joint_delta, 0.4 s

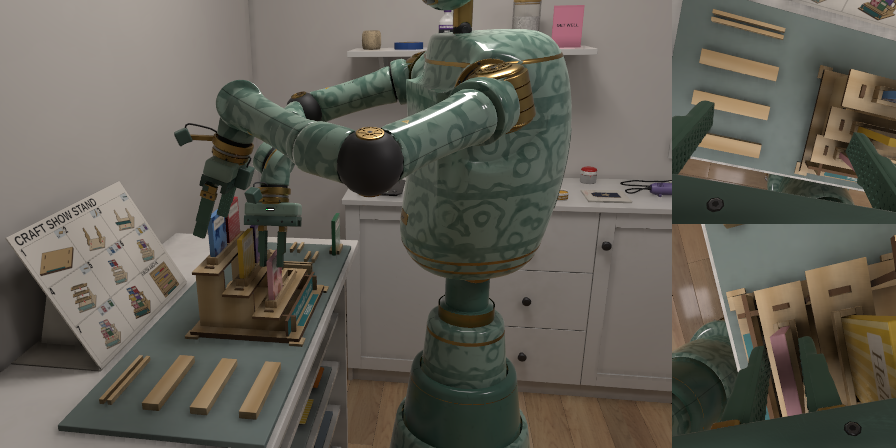R joints 78 14 -97 91 -127 72 -14, 434 47 159, 8 30 -95, 96 -27 0, 25. L joints 78 41 -71 101 -145 105 8, 532 186 299, 32 -9 -94, -26 -97 0, 108. Torso joints 440. Base. Camera 418 1273 636, -9 -95 -31, -99 10 -2

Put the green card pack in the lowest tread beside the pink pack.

R513504504514504511504503
